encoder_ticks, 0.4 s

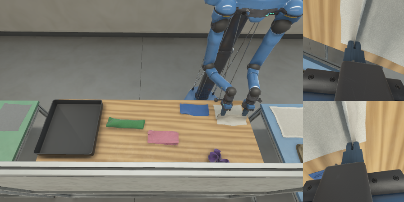R joints -20 3 101 -6 -86 -71, 506 -90 73, 33 0 -94, 94 1 33, 2. L joints -20 3 101 -7 -86 -70, 506 88 72, 33 0 -94, -94 -1 -33, 2. Torso joints 786. Base. Camera 1162 -681 1278, -54 0 -84, -1 100 1
1825,2084,3200,1976,1069,1237,2,1822,2085,3198,1974,1071,1249,2,786,0,0,2048

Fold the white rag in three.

1768,1954,3311,1905,1197,1303,1,1766,1953,3311,1902,1198,1315,0,786,0,0,2048
